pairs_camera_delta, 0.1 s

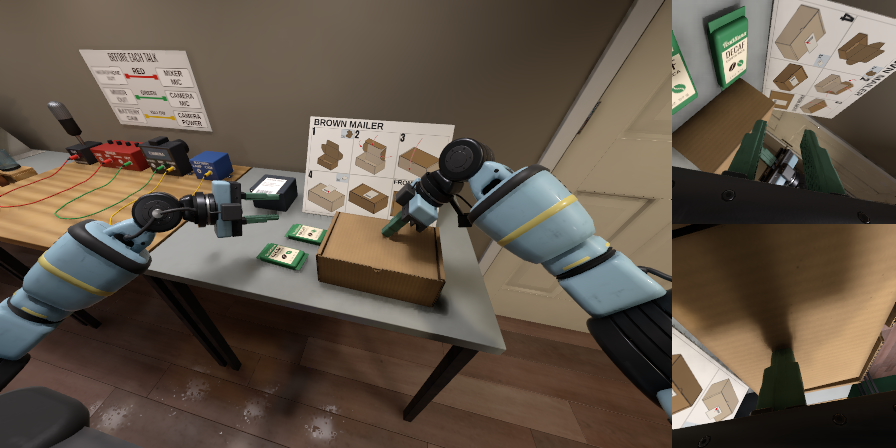R 120 15 518, -50 59 64, -26 60 -76, 0. L -147 -39 522, 82 -8 56, 7 -97 -23, 36. Base. Camera 445, 0 -78 -63

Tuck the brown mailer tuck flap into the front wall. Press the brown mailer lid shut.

R: position x=+1 y=+5 z=+7 rotation rx=-0.2 ry=+0.4 rz=-0.2 | L: position x=-36 y=-17 z=+38 rotation rx=+2.8 ry=-0.5 rz=-0.1 | base forward=+0 left=+0 turn_left=+0.0
